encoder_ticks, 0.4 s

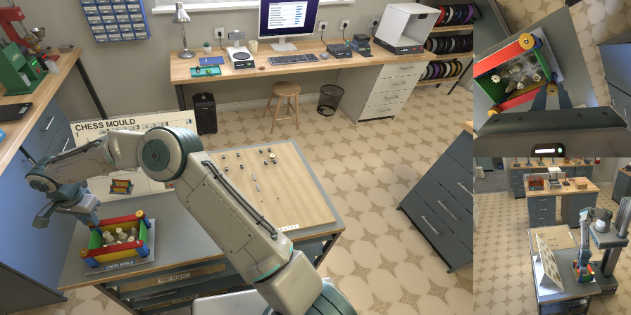R joints -33 62 43 68 -41 66 -87, 434 529 98, 0 0 -100, 28 96 0, 22. Torso joints 593. Base. Camera 4 139 747, 70 -10 -71, -15 -99 0
1669,2749,2539,2817,1578,2796,1062,22,593,0,0,2048

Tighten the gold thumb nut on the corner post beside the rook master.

1613,2710,2414,2817,1694,2758,1621,0,593,0,0,2048
